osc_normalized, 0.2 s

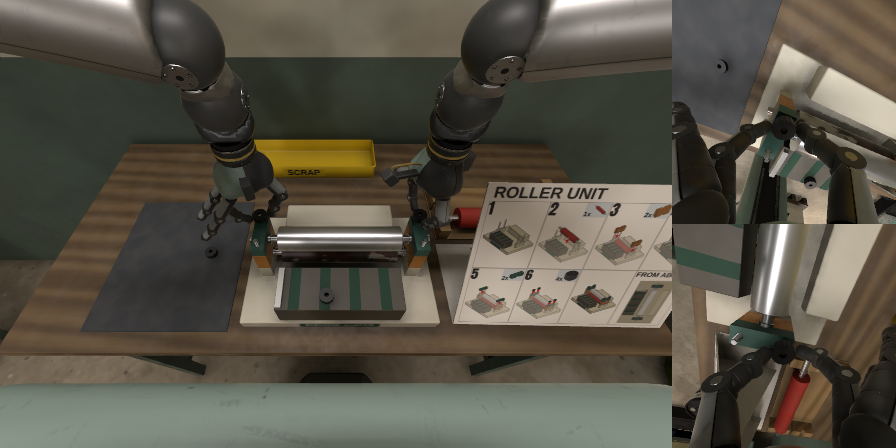R 446 -163 136, -1 0 -100, 95 31 -1, 27, tips 0 -24 145, 23 102 129, 0 21 146, -23 101 130. L 445 147 137, 0 1 -100, 35 -94 0, 26, tips 0 23 145, 23 -101 130, 0 -21 146, -23 -98 133. Base. Head 0 55. Camera 127 -1 558, 57 0 -82, 0 -100 0

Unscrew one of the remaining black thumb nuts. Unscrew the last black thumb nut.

[0.000, 0.000, 0.000, 0.000, 0.000, 0.000, 0.90, 0.000, 0.092, -0.036, 0.000, -0.026, 0.023, 0.000, -0.131, -0.057, 0.000, -0.035, 0.028, 0.000, 0.002, -0.001, 0.000, 0.000, 0.000, 0.62, 0.000, 0.000, 0.000, 0.000, 0.000, 0.000, 0.000, -0.010, 0.008, 0.000, 0.000, 0.006, 0.000, 0.000, 0.000, 0.000, 0.000]
